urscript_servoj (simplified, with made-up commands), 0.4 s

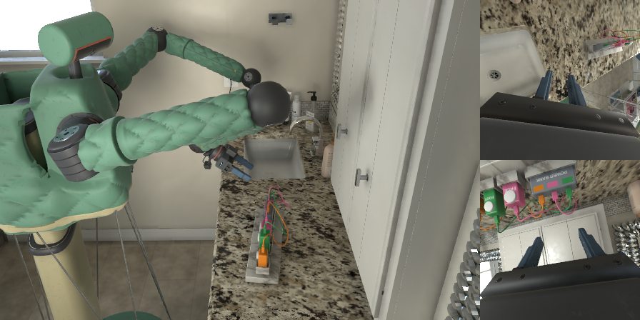R joints 109 16 -125 136 -135 100 -37, 593 -25 242, 79 -25 -56, 30 96 -1, 69. L joints 110 70 -122 110 -60 49 -13, 723 352 249, 14 -58 -80, -64 -68 37, 30. Torso joints 824. Base. Camera 372 -1354 1074, 12 86 -50, 99 -15 -2
right: servoj([1.9023, 0.2728, -2.1869, 2.3798, -2.3632, 1.7523, -0.6497])
right: rq_move(94)
left: servoj([1.9209, 1.2167, -2.1300, 1.9261, -1.0395, 0.8469, -0.2273])
left: rq_move(186)
set_torso([0.824])
set_base([0.000, 0.000, 0.0000])

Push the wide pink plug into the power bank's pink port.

halt
